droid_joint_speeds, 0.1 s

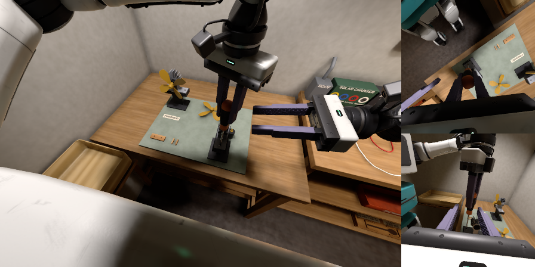R joints 50 60 -53 112 -41 50 -68, 409 -55 294, -1 97 -23, 100 1 0, 56. L joints 111 17 -94 94 -70 91 -131, 421 22 278, 1 0 -100, 47 88 0, 28. Torso joints 394. Base. Head 15 53. Camera 141 19 554, 58 16 -80, 26 -97 0

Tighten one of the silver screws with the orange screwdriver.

[0.00, 0.01, 0.00, 0.01, 0.00, 0.00, 0.00, 0.56, 0.13, -0.02, -0.09, -0.02, 0.12, -0.04, 1.35, 0.85, 0.000, 0.000, 0.000, 0.00, 0.00, 0.00]
